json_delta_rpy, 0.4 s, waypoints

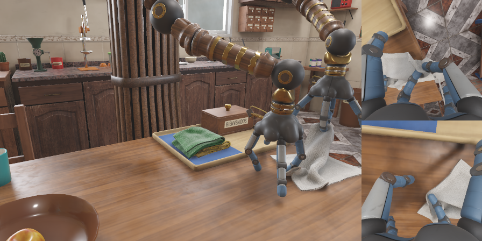R 702 -93 21, -5 3 -100, 78 62 -2, 61, tips 0 -40 179, 146 0 158, 0 41 179, -146 0 158. L 744 158 102, 1 -4 -100, -19 98 -4, 5, tips 0 14 174, 116 0 177, 1 -10 173, -116 0 177. Base. Camera 1039 -749 389, -72 62 -30, 65 76 0

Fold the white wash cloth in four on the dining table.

{"right": {"position": {"x": 8.5, "y": -13.8, "z": -0.9}, "rotation": {"roll": -0.2, "pitch": 0.0, "yaw": -0.1}, "thumb": {"thumb_x": 0.0, "thumb_y": 0.0, "thumb_z": -0.5}, "index": {"index_x": 0.7, "index_y": -0.1, "index_z": 0.3}, "middle": {"middle_x": -0.9, "middle_y": -0.5, "middle_z": -0.3}, "ring": {"ring_x": -0.3, "ring_y": 0.0, "ring_z": -0.2}}, "left": {"position": {"x": -0.1, "y": 0.1, "z": 0.1}, "grip": 0.00, "thumb": {"thumb_x": 0.0, "thumb_y": -3.1, "thumb_z": -1.7}, "index": {"index_x": 0.5, "index_y": 0.0, "index_z": -0.5}, "middle": {"middle_x": -1.2, "middle_y": 5.9, "middle_z": -3.4}, "ring": {"ring_x": -0.5, "ring_y": 0.0, "ring_z": -0.5}}, "base": {"forward": -0.1, "left": 0.2, "turn_left": 0.0}}
